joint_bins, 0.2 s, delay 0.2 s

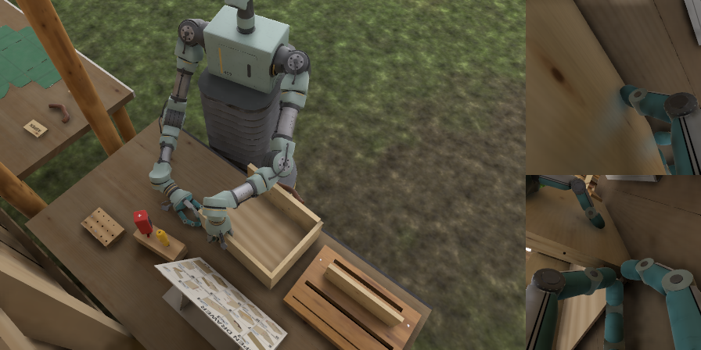R joints 33 6 -29 59 115 -59 109, 595 71 791, 31 93 -18, -6 -17 -98, 8, tips 0 -6 139, 13 10 147, -11 8 145. L joints 61 15 -47 57 89 -122 -128, 626 176 808, 2 0 -100, 95 -31 2, 8, tips 0 15 146, 5 -9 142, -4 -9 143. Torso joints 351. Base. Camera 1057 526 2141, -48 -20 -86, -42 91 2

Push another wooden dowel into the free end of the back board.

126 131 128 132 129 127 129 50 128 136 128 128 128 128 130 128 127 128 128 128 128 128 128 128 91 128 128 128 128 128 128 128 128 128 128 128 128 128
